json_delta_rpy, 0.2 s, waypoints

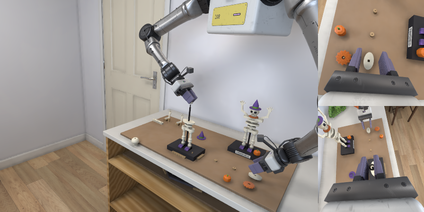R 156 -91 1091, -39 68 -62, 87 50 0, 16. L -28 179 870, 35 -61 -71, -87 -50 0, 46. Base. Camera 623 754 1366, -32 -89 -32, -94 32 5

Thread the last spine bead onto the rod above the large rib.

{"right": {"position": {"x": 0.4, "y": -0.2, "z": -7.0}, "rotation": {"roll": 0.1, "pitch": 0.1, "yaw": -0.1}, "grip": 0.00}, "left": {"rotation": {"roll": -0.4, "pitch": 0.3, "yaw": -0.5}}, "base": {"forward": 0.3, "left": -0.4, "turn_left": 0.0}}
